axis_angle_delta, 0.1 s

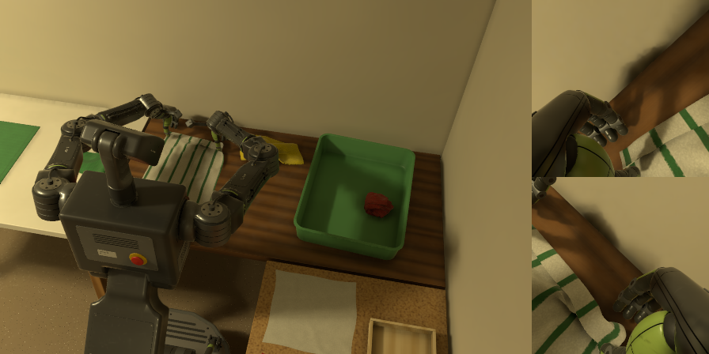R 662 -76 806, 1 0 -100, 99 15 1, 37, tips 15 21 125, 21 73 125, 4 73 126, -13 74 122, -27 75 109. L 699 124 805, 0 0 -100, -99 14 0, 37, tips 15 -21 124, 21 -73 126, 4 -73 125, -12 -73 122, -27 -75 110. Base. Camera -832 -498 2248, 68 11 -72, 18 -98 2

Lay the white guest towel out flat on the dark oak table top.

right position: 0.1 0.0 0.0; gripper: 3.8; thumb: 0.0 -0.1 -0.1; index: 0.0 0.0 0.0; middle: 0.0 0.0 0.0; ring: 0.0 0.0 0.0; little: 0.0 0.0 0.0
left position: 0.1 0.0 0.1; gripper: 3.7; thumb: 0.0 0.0 0.0; index: 0.0 -0.1 0.0; middle: 0.0 0.0 0.0; ring: 0.0 0.0 0.0; little: -0.1 0.0 0.1
base: 0.0 0.0 0.0
